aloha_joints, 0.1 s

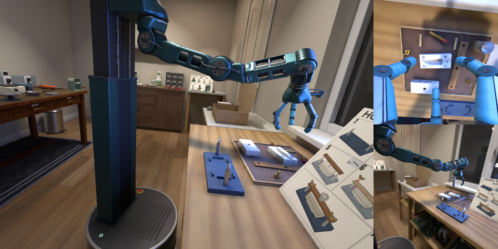R joints 10 69 37 44 -97 98, 702 -28 147, 11 3 -99, -18 -98 -6, 90, tips 0 -53 152, 46 27 153, -47 27 153. Torso joints 584. Base. Camera 480 -780 309, -25 93 -29, 95 28 9
[0.178, 1.210, 0.653, 0.761, -1.699, 1.706, 0.61, 0.000, -0.053, 0.152, 0.046, 0.027, 0.153, -0.047, 0.027, 0.153, 0.584, 0.000, 0.000, 0.000]

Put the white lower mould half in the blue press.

[0.178, 1.209, 0.651, 0.760, -1.697, 1.703, 0.61, 0.000, -0.053, 0.152, 0.046, 0.027, 0.153, -0.047, 0.027, 0.153, 0.580, 0.000, 0.000, 0.000]
